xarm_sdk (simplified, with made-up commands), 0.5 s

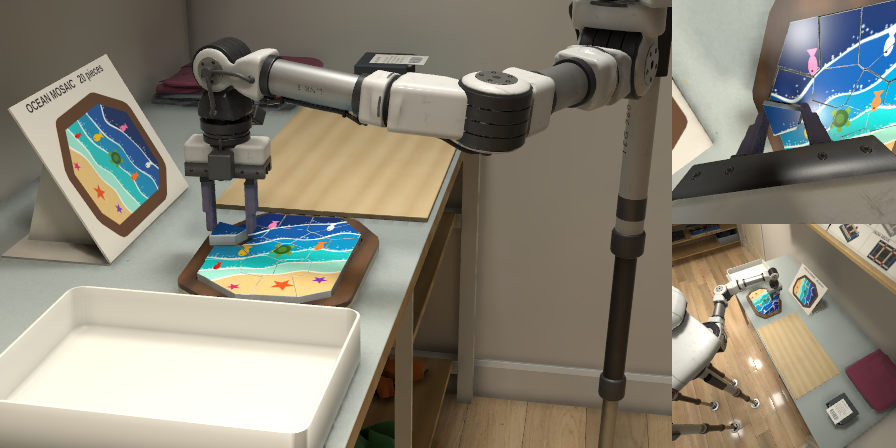R 825 68 52, 0 0 -100, -94 34 0, 45. Base. Camera 939 1526 626, -16 -91 -37, -98 18 -2
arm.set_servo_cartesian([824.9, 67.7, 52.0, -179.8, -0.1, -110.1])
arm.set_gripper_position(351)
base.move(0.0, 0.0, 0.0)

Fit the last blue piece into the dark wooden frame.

arm.set_servo_cartesian([819.8, 71.0, 46.8, -179.8, -0.1, -110.1])
arm.set_gripper_position(305)
base.move(0.0, 0.1, 0.0)
